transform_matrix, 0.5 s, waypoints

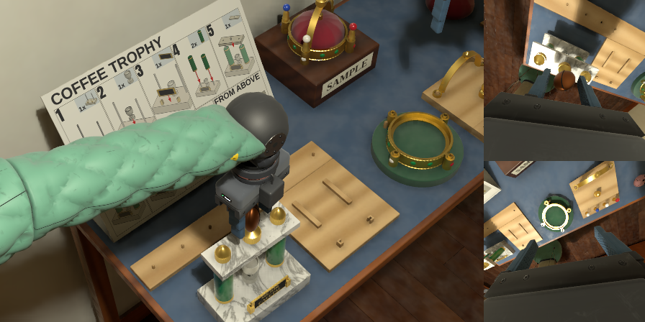R 743 -494 1096, 0 0 -100, 0 -100 0, 110. L 591 -10 994, 0 0 -100, 39 -92 0, 53. Camera 17 292 1935, 56 -28 -78, -44 -90 0
right matrix: 1.000 0.000 -0.002 0.743 0.000 -1.000 0.001 -0.494 -0.002 -0.001 -1.000 1.096; gripper: 0.110
left matrix: 0.923 0.385 -0.001 0.591 0.385 -0.923 0.005 -0.010 0.001 -0.005 -1.000 0.994; gripper: 0.053

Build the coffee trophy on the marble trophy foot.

right matrix: 1.000 0.000 -0.003 0.743 0.000 -1.000 0.001 -0.494 -0.003 -0.001 -1.000 1.096
left matrix: 0.639 0.769 0.000 0.590 0.769 -0.639 0.005 -0.010 0.003 -0.003 -1.000 0.995
